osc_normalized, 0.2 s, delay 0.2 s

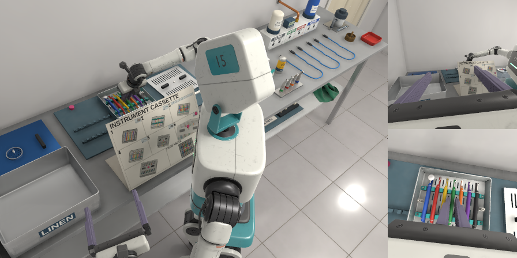R 503 -491 899, 30 -30 -91, -70 -71 0, 14. L 362 262 1197, 42 -90 -7, -88 -43 22, 128. Base. Camera 180 764 2093, -2 -68 -73, -99 -9 11

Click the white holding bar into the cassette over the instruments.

[-0.148, -0.055, 0.062, -0.020, -0.029, 0.197, 0.71, 0.000, 0.000, 0.000, 0.000, 0.000, 0.000, -1.00, 0.000, 0.000, 0.000]
